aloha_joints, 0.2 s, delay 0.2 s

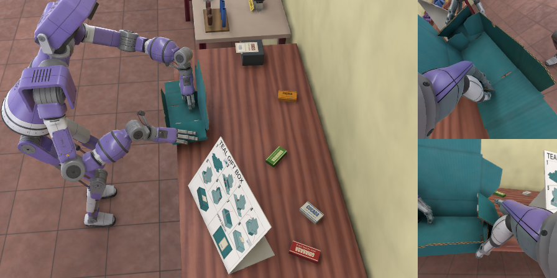R joints 28 30 -14 118 18 -56 53, 513 -162 843, 28 44 -86, 95 -28 17, 96, tips 13 -1 125, 27 146 94, 4 153 102, -13 99 122. L joints 80 22 -53 66 68 -79 -56, 569 104 810, 1 25 -97, -9 96 25, 27, tips 12 -44 123, 22 -55 124, 3 -117 121, -13 -107 121. Torso joints 426. Base. Camera 593 -1410 2399, 3 62 -79, 100 -8 -2
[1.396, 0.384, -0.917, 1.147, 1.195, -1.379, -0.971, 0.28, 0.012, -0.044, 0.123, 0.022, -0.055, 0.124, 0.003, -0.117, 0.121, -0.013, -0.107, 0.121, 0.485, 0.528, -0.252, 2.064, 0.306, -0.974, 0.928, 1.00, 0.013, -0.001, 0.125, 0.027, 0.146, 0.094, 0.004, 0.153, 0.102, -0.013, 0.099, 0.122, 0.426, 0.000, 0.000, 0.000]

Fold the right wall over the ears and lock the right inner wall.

[1.401, 0.370, -0.942, 1.117, 1.170, -1.390, -0.969, 0.13, 0.012, -0.060, 0.116, 0.021, -0.046, 0.121, 0.005, -0.106, 0.126, -0.013, -0.107, 0.121, 0.490, 0.524, -0.253, 2.061, 0.303, -0.976, 0.930, 1.00, 0.014, 0.001, 0.125, 0.027, 0.146, 0.094, 0.004, 0.153, 0.102, -0.012, 0.099, 0.121, 0.425, 0.000, 0.000, 0.000]
